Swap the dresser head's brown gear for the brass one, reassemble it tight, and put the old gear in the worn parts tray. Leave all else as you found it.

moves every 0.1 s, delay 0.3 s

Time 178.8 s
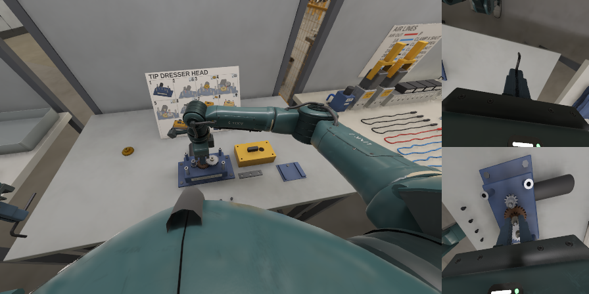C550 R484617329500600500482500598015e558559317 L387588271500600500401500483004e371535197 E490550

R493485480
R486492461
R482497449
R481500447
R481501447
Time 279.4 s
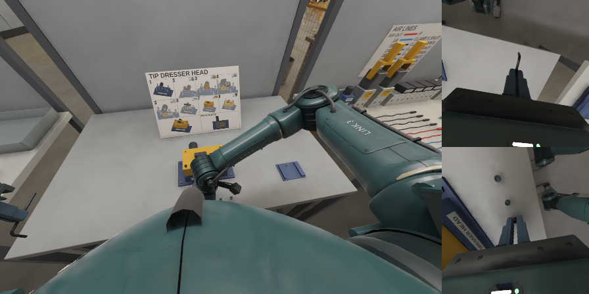C550 R491633295500600500506500400009e556549320 L387588271500600500401500483004e371535197 E490550

R501451501500507500500
R500445501500509500500
R498448504500509500500
R490463516500509500500
R482479530500509500500
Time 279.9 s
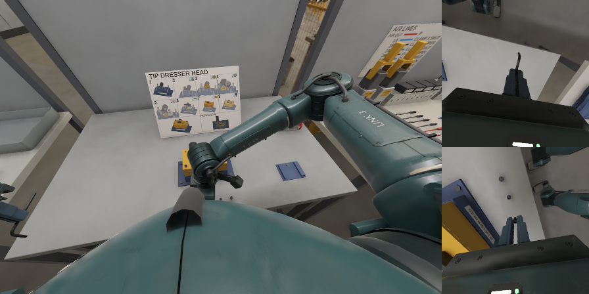C550 R491619295500600500501500400009e558541321 L387588271500600500401500483004e371535197 E490550

R475492541500509499500
R471497547500509500500
R470500548500509500500
R471500549500509501500
R471501549501509501500
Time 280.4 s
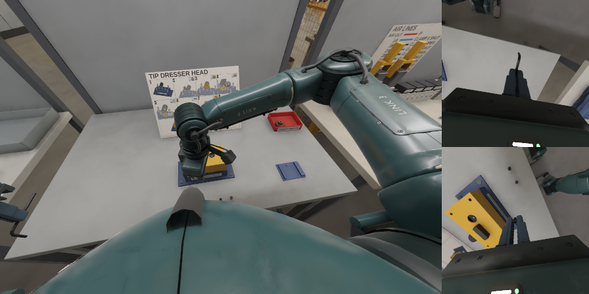C550 R484602306500600500484500401009e557532321 L386588271500600500401500483004e371535197 E490550

R472502546501509500500
R480508532501509500500
R489514517501508500500
R497513507501505500500
hold
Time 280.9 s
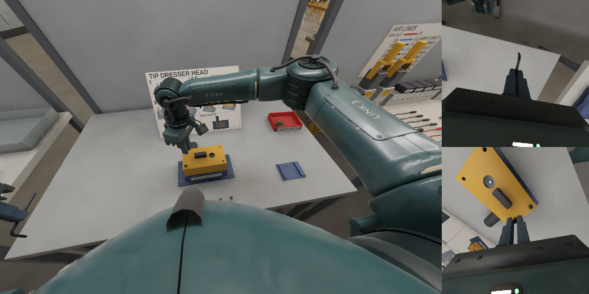C550 R469602331500600499468499405009e542535319 L386588271500600500401500483004e371535197 E490550

R500501500
hold
hold
hold
R500504499
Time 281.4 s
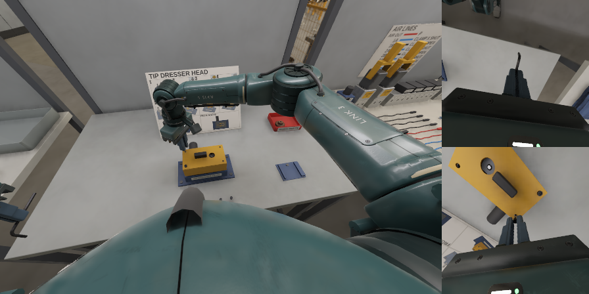C550 R467606336500600500461500408009e538538319 L387588271500600500401500483004e371535197 E490550

R500509499500500501500
R500509500
R501507500
R501505500
R500505500
hold
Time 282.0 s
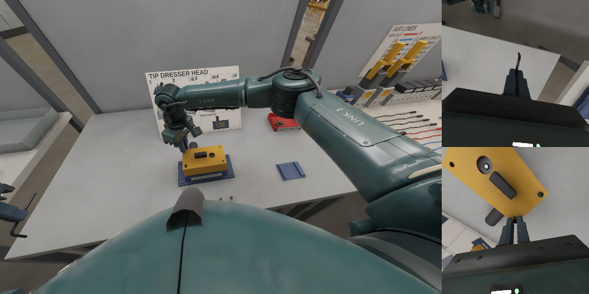C550 R467608336500600500461500408009e539539319 L387588271500600500401500483004e371535197 E490550

hold
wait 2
R500501500500525500500
R500501500500550500500
R500501500500561500500
R500501500499562500500e499498500
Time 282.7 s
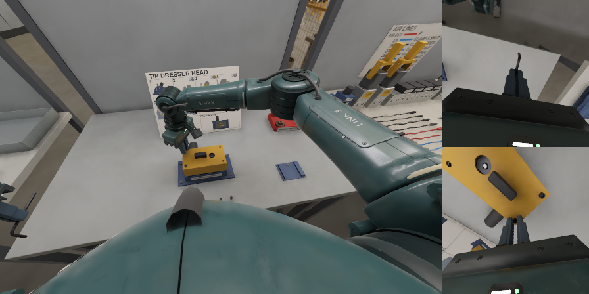C550 R467610336500600500461500408009e539540319 L387588271500600500401500483004e371535197 E490550

R500501500499562500500
R500501500499562500500
R500501500499561500500
R500501500499561500500
R500501500500562500500
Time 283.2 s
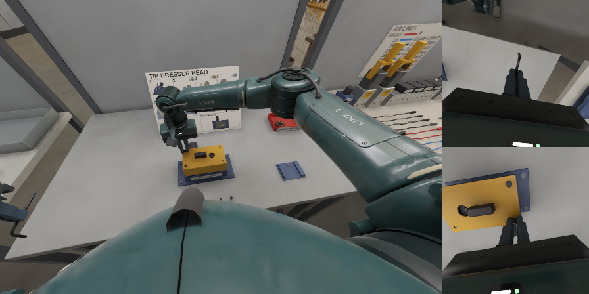C550 R467610336500600500403500474009e538539319 L386588271500600500401500483004e371535197 E490550

R500501500500562500500
R500502500499562500500
R500502500499561500500
R500502500500562500500e499497500
R500502500500562500500
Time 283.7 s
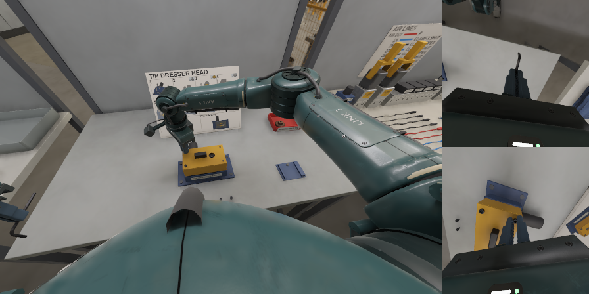C550 R467610336500600500443500582009e538539319 L386588271500600500401500483004e371535197 E490550

R500502500499562500500
R500502500499561500500
R500502501500562500500
R500502501500562500500
R500502501499562500500
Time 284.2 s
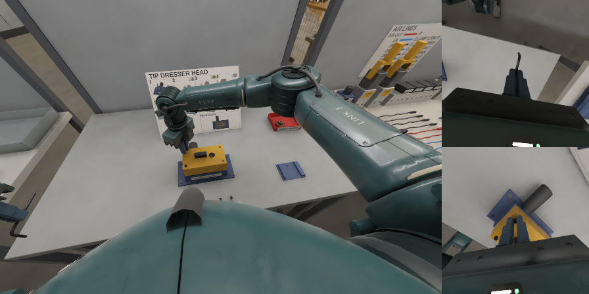C550 R467610336500600500549500587009e538538319 L387588271500600500401500483004e371535197 E490550

R500502501499562500500
R500502501500562500500
R500502501500561500500e498496500
R500502501499561500500
R500502501499562500500
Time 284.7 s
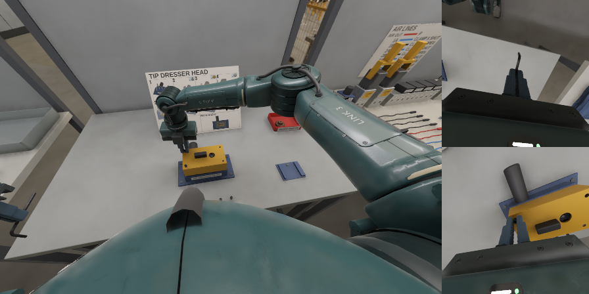C550 R467610336500600500600500504009e538538319 L387588271500600500401500483004e371535197 E490550

R500502501500562500500
R500502500500558499500
R500502500499537500500
R500502500499514500500
hold
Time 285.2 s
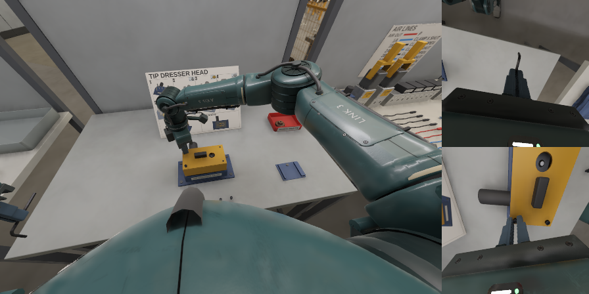C550 R467610336499600500537500407009e538536319 L386588271500600500401500483004e371535197 E490550

hold
R500502500500498500510
R500502500500492500507
R500501500500472500500
R500500500500451500500
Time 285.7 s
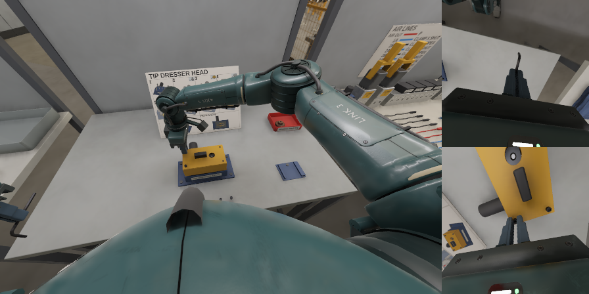C550 R467610336500600500505500400009e537536319 L386588271500600500401500483004e371535197 E490550

R500500500500441500500
R500500500501439500500
R500499501501438500500
R500500500501438500500
R500500500500438500500
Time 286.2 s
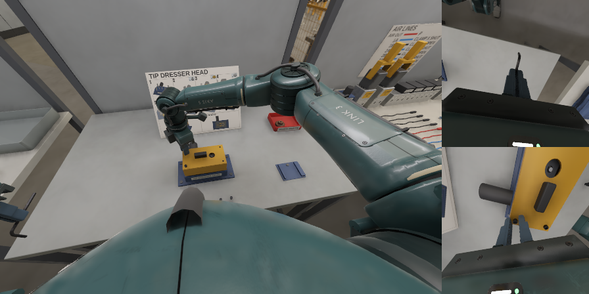C550 R467611336500600500569500428016e538537318 L387588271500600500401500483004e371535197 E490550

R500500500500439500500
R500500500500439500500
R500500500501438500500
R500500500501438500500
R500500500500439500500
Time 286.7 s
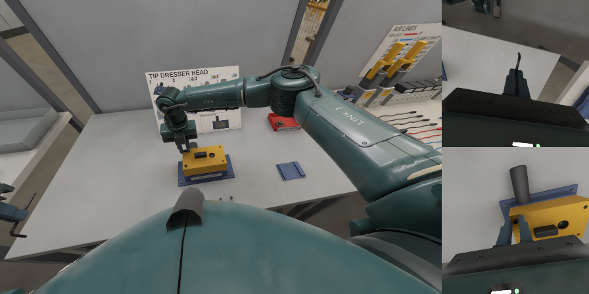C550 R467611336500600500595500530016e538538318 L387588271500600500401500483004e371535197 E490550

R500500500500439500500
R500500500500439500500
R500500500500439500500
R500500500500439500500
R500500500501438500500
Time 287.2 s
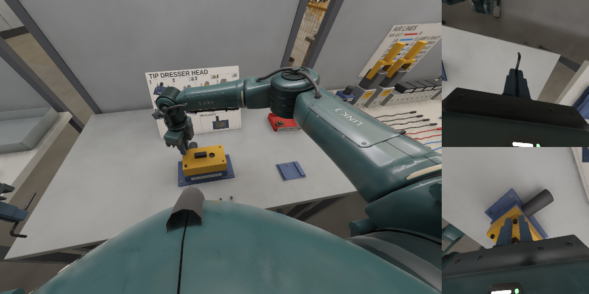C550 R467611336500600500525500597016e538539318 L387588271500600500401500483004e371535197 E490550

R500500500501438500500
R500500500500439500500
R500500500500439500500
R500500500500438500500
R500500500500439500500
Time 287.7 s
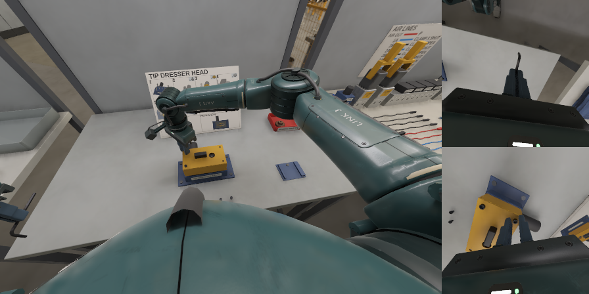C550 R467611336500600500417500556016e538539318 L387588271500600500401500483004e371535197 E490550

R500500500500439500500
R500500500500438500500
R500500500501438500500
R500501500501443500485
R500501500500463500500
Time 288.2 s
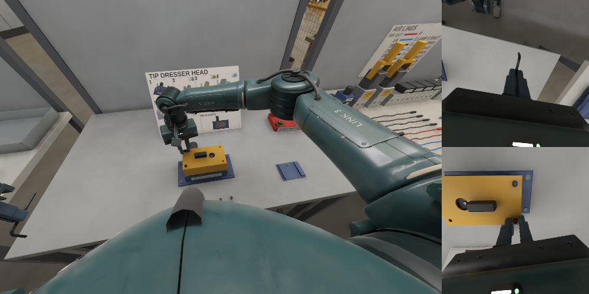C550 R467611336500600500413500451016e538540318 L387588271500600500401500483004e371535197 E490550

hold
hold
R500500500500504500500
R500500500500525500500
R500500500500548500500e500495500
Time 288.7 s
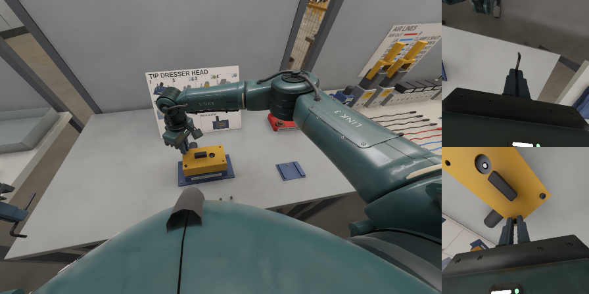C550 R467611336500600500462500408009e539540319 L387588271500600500401500483004e371535197 E490550

R500500500500559500500
R500500500499561500500
R500500500499562500500
R500500500499562500500
R500500500500561500500
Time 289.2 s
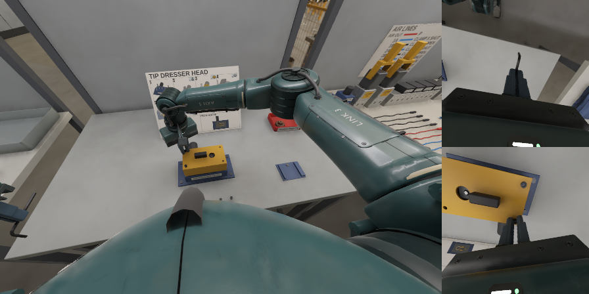C550 R467611336500600500412500452009e538539319 L387588271500600500401500483004e371535197 E490550

R500500500500562500500
R500500500500562500500
R500500500500562500500
R500500500500562500500
R500500500499562500500
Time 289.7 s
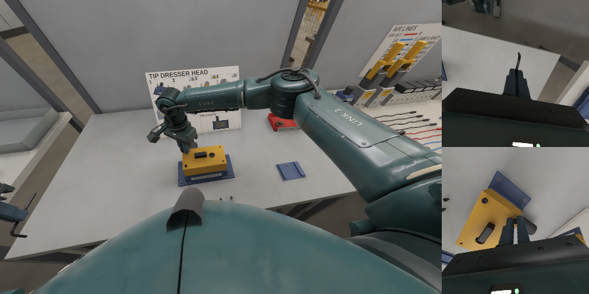C550 R467611336500600500413500549009e538539318 L387588271500600500401500483004e371535197 E490550

R500500500499561500500
R500500500500562500500
R500500500500562500500
R500500500500562500500e499495500
R500500500500562500500
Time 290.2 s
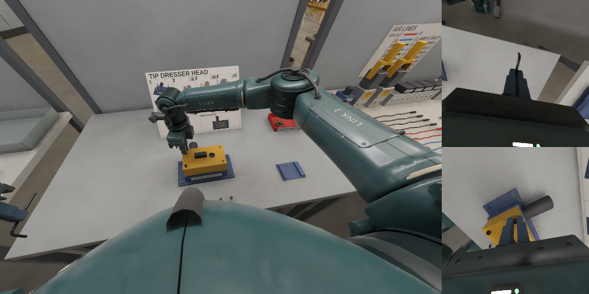C550 R467611336500600500517500599009e538539318 L387588271500600500401500483004e371535197 E490550

R500500500500562500500
R500500500499562500500
R500500500499562500500
R500500500500562500500
R500500500500562500500
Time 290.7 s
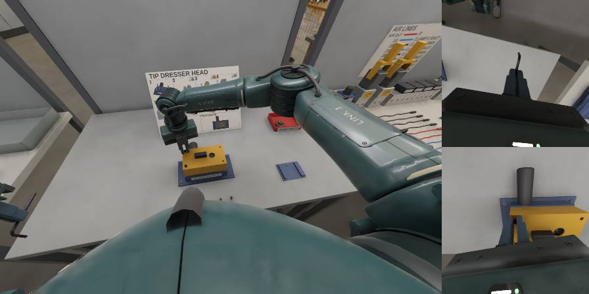C550 R467611336500600500596500527009e538538318 L387588271500600500401500483004e371535197 E490550

R500500500500562500500
R500500500499562500500
R500500500499561500500
R500500500500558500500
R500500500500537500500
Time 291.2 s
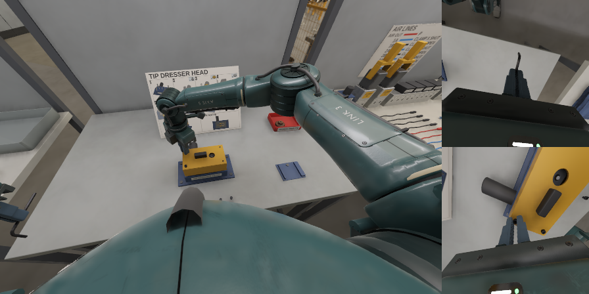C550 R467611336500600500566500425009e538537318 L387588271500600500401500483004e371535197 E490550

R500500500500514500500
hold
hold
R500500500500498500510
R500500500500492500507
